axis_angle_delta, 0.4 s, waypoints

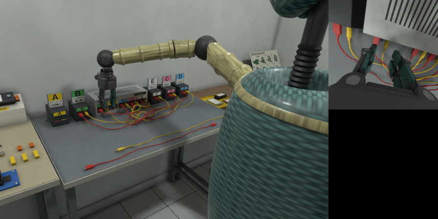R 834 -369 89, 1 -1 -100, -49 -87 0, 42. Base. Camera 113 577 598, 36 -84 -41, -91 -42 6

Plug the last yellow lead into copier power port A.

position: -12.3 -8.4 0.3; rotation: 0.02 0.01 -1.00 17.7; gripper: 4.4
base: 0.0 0.0 0.0
